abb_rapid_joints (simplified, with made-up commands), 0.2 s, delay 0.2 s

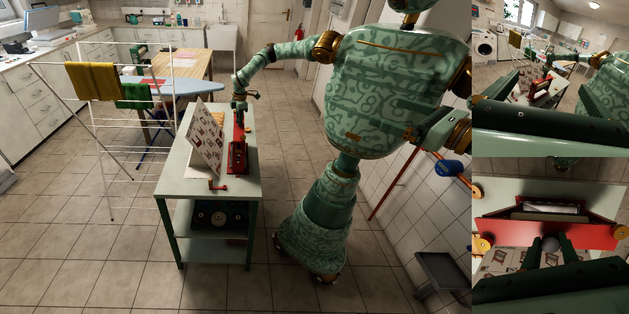R joints -40 71 25 112 101 -97 74, 268 -502 251, -1 1 -100, 53 85 0, 32. L joints 58 40 -38 92 -66 87 -79, 437 102 593, -21 -98 -7, -98 20 9, 110. Torso joints 539. Base. Camera 1022 149 834, -58 -51 -64, -68 74 2
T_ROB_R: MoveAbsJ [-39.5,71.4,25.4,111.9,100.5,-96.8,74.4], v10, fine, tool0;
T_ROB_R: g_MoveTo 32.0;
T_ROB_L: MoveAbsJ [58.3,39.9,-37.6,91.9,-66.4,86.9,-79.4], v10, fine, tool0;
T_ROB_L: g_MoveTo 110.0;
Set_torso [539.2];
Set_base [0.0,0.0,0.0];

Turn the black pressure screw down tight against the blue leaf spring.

T_ROB_R: MoveAbsJ [-42.2,74.1,25.7,112.1,99.4,-93.1,124.4], v60, fine, tool0;
T_ROB_R: g_MoveTo 22.3;
T_ROB_L: MoveAbsJ [58.4,39.8,-37.7,91.7,-66.5,87.0,-79.4], v10, fine, tool0;
Set_base [0.0,-0.1,0.0];
